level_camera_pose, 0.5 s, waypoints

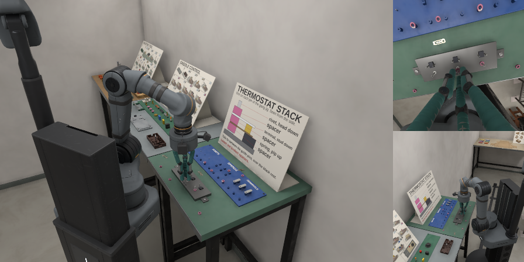R -50 673 876, 1 100 0, 85 -1 -53, 14. Base. Camera 713, -1 48 88, 100 1 0
R487668469501600500585499447014 B500500500

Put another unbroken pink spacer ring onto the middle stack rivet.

R487672469501600500585499448000
